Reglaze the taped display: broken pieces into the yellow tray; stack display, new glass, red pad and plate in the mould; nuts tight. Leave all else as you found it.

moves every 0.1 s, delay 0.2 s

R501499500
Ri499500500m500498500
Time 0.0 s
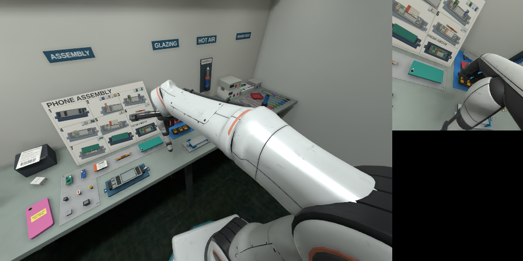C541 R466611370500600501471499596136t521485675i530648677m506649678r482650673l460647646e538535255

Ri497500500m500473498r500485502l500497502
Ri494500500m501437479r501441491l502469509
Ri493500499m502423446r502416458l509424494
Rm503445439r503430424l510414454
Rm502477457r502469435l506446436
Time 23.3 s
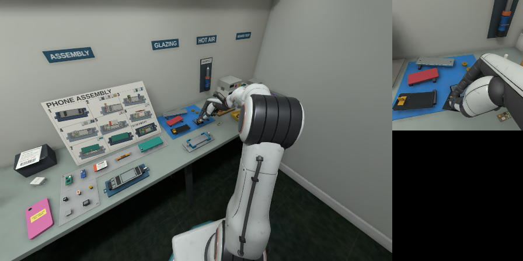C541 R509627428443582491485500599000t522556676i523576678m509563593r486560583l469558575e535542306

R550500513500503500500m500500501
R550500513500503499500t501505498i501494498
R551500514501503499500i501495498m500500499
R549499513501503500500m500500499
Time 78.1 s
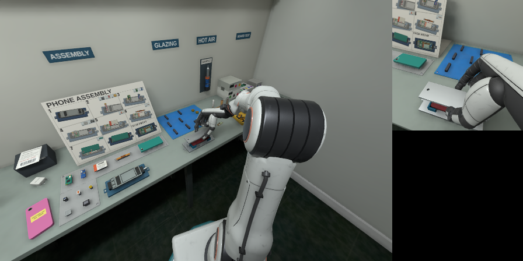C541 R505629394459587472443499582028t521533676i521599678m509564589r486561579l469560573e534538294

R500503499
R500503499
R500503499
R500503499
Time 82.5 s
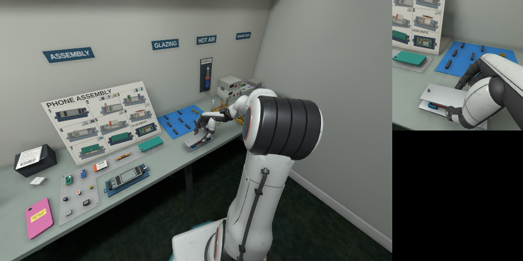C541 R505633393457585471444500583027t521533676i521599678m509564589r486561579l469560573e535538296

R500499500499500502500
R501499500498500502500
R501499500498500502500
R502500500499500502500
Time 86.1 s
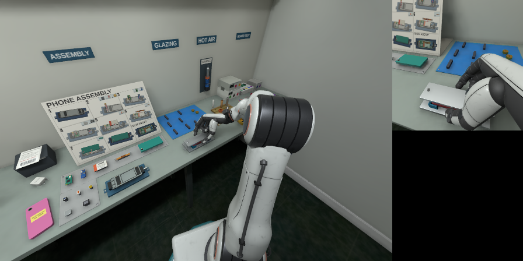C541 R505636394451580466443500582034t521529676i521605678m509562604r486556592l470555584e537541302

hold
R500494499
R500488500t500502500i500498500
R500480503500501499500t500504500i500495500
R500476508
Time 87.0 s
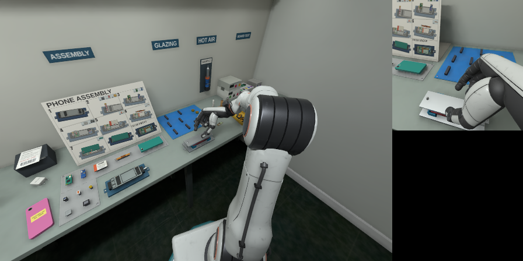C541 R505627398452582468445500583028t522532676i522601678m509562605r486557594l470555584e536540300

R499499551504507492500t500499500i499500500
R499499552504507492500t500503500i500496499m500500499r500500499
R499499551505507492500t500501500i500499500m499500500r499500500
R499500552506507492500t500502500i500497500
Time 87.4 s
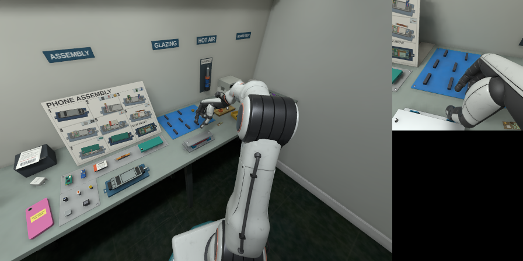C541 R504626419459587474452503587023t522535676i522597678m509562605r486557594l470555584e535545311

R499499551506507492500t500507499i501492499m500500497r500500497l500501498
R499499551505508492500t500501500i500499500m500500501r500500501l500501500
R499500552505508492500i499502500r500500501l500500501
R499503551506507492500
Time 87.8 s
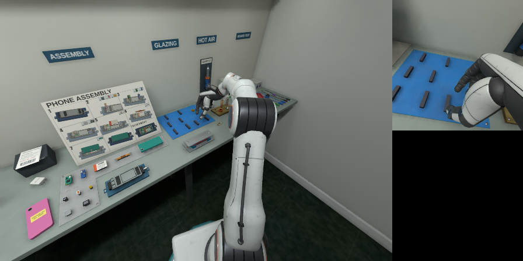C541 R504626442467593482460503592019t522537676i522594678m509561604r486557593l470556584e533553323

R499509543505506493500
R499515535504505494500
R500515522504503496500
R500511512503502498500
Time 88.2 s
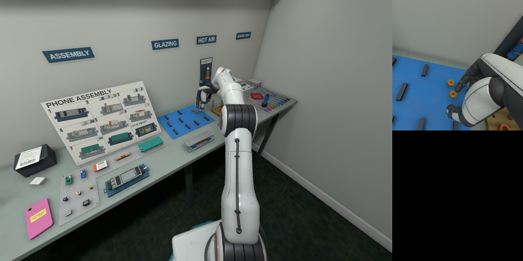C541 R503628464477597490470503595020t522537676i521595678m509562606r486557594l469556585e531566337

hold
R500502501
Ri500501500
hold
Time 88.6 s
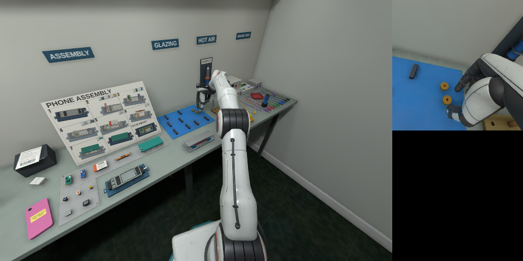C541 R503633471480598493473501596020t522537676i521596678m509562606r486557594l469556585e529571342

hold
R499501498501502500500
R498503498501505500500m499500500
R496507497500508500500
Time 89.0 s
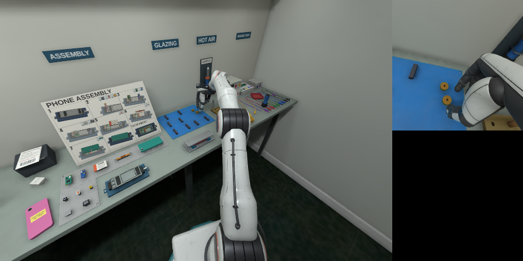C541 R504633471480598494473501596020t522537676i522596678m509562606r486557594l469556585e529571341

R495510496500511500500
R495511496501509500500
R496508498501506500500i501500500
R497507499
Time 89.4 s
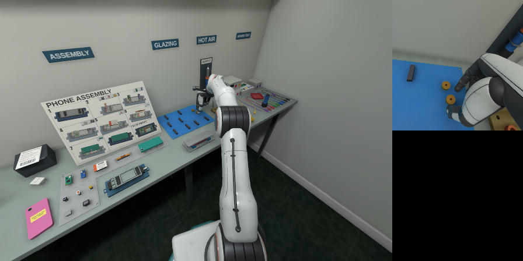C541 R502637470479598497486500599021t522537676i522596678m508562606r486557594l469556585e528567338

R498504499500501499500
hold
hold
R500503499t500502500i500498500m500500499l501500499
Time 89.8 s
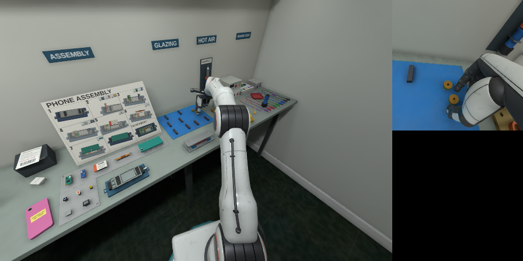C541 R501639470479598498490500599020t522537676i523596678m508562606r486557594l469556585e526565337

Rt500506499i500494499m500500496r500501497l501500497
Rt500511498i500490498m500499495r500500496l501501496
Rt501511498m501500495r500500496
R500502499t500508499i499494499m501500495r500500496l501501496
Rt500506499i500495499m501500496r500500496
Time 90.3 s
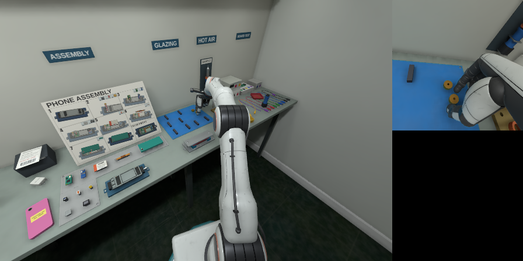C541 R502639469480598498490500600014t522541676i523590677m508561602r486557591l470556582e527565336

Rt500506499m500500496r500501496l501501497
Rt500507499i500494499m500500496r500501496l500501497
Rm500500496r500501496l500501497
R500500499t500508498i501493498m500500496r500501496l500501497
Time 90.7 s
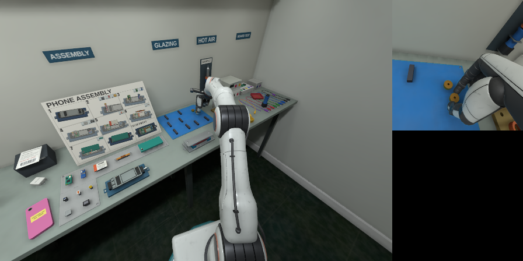C541 R502639469480598498490500600008t522545675i523587677m509561597r486557587l470557578e527565336

R500499499t500509498i501492498m500501496r500501496l500501497
Rl500501497
Rm500502498r499502498
Rt499505499i500496499
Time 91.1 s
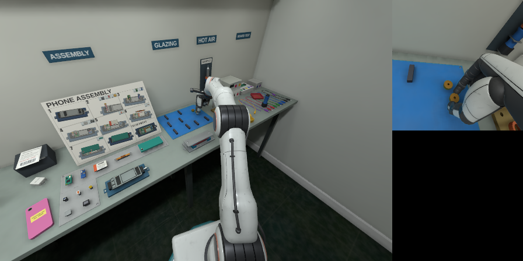C541 R500639470480598498490500599008t522545676i522587677m509562591r486558582l469559574e526565337

Rt499502500i500498500m500501500r499502500l500500501
Rm500500502r500501501l501499502
Rm500499503r500500502
R500499499t499504499i501495499r500499502l501499502
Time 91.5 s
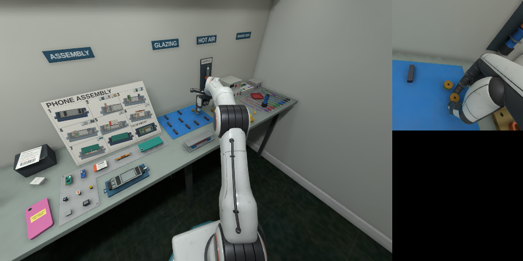C541 R500639470480598498490500599009t522545676i522588677m509564589r486560580l469559572e526565337

R500494499
R500487499
R501476499
R501468498500499500500
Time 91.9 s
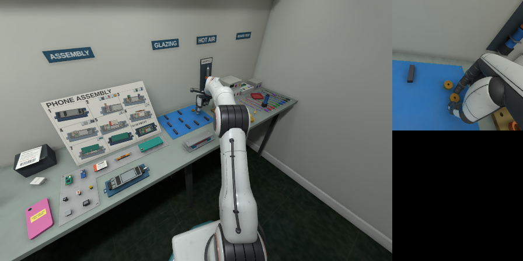C541 R500639470479598498490500599009t521545676i522588678m509563592r486560582l469558575e526565336

R502470494500497500500m500500501
R504478487500494500500r500500501
R508487478500489500500t501504499
R510493471500485501500
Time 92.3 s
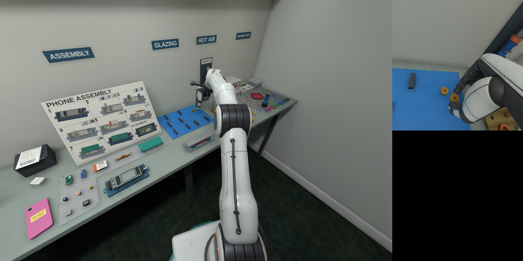C541 R501627469480598498488500599009t520545676i522588678m509562592r486559583l469558575e527563335

R511498466500483501500t501506499i501494498m500501500r500501499
R512499463500481501500t500507499i501493498m500501498r500501498l500501499
R512499461499481500500t500508498i501492498r500501497l500501498
R512499461498481500500t501509498i501491498m500501498l500501498
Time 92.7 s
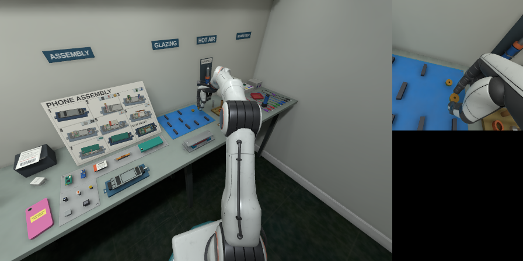C541 R505624457481598495468499595009t521545676i522588678m509563593r486560583l469558575e530557328

R512499461498481501500t501510497i501490497m500500498r499501498
R512499462499480501500
R513499461499480501500t500510497i501489497m500500499
R512499462498481500500l501500499
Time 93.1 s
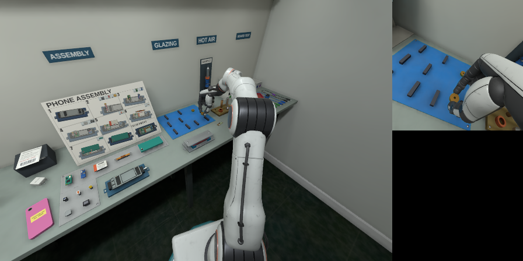C541 R510624441483598490443499582008t521546676i522587678m510564590r486561580l469559573e534551321

R512499462498481500500
R511500462498480500500
R511504465498482500500
R509508470498485500500
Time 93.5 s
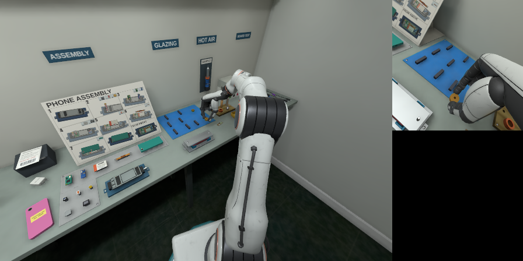C541 R516624424487598486422499563008t521546676i522587678m510564589r485561580l469559572e537548316

R507506478498489500500
R504502486498493500500
hold
Rt500509498i501491498r500500499
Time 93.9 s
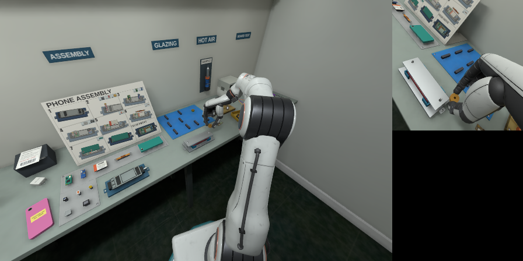C541 R520626412491598483410499544008t521546676i522587678m510564589r485561580l469559572e538546314

Rt500507498i501492498
Rt500504500i501495499l500500501
R500499498t500504499m500500502r500500502l501499502
R499499496m500499503r500499503
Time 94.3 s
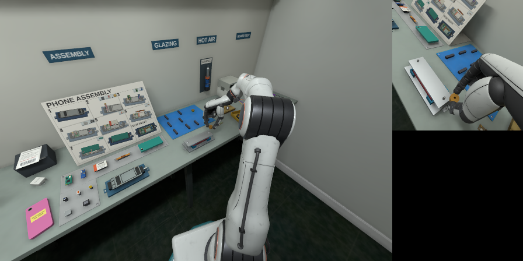C541 R521627410491598482409500542008t521546676i522587678m510564589r485561579l469559572e538547314

R498499495m499499503l501499502
R498500495
R498500495
R498500494
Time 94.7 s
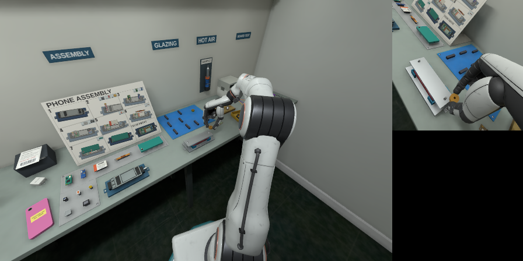C541 R520627409491598481409500542009t521545676i522588678m509563592r486560582l469558574e538546313

R498500494m500500502r500500501l501500501
R498500495
R498500495499500500500
R498500494
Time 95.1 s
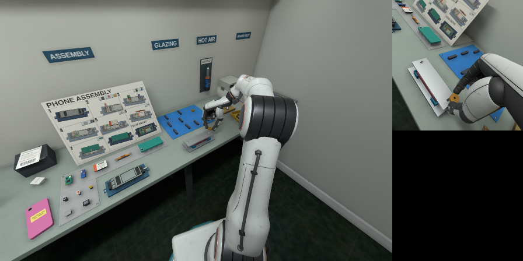C541 R519627407491598481409500542009t521545676i522588678m509562592r486560583l469558575e537545312

R498500495
R499501497
R500503498
R500505499
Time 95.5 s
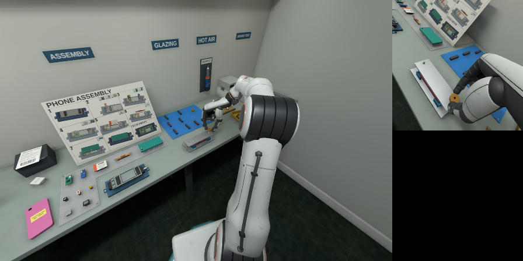C541 R518628405491598480409500542008t521545676i522588678m509562594r486560583l469558576e537545311

R500505499
R500504499
R500504499
R500504499
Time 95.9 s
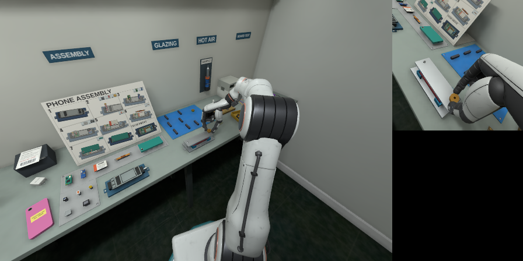C541 R518630405491598480409500542008t521545676i522588678m509562594r486560583l469558576e537545311

R500505498
R500499499t501506499i501493498m500501499r500500499l500500499
Rm500501498r500501498l500501498
Rm500501497r500501497
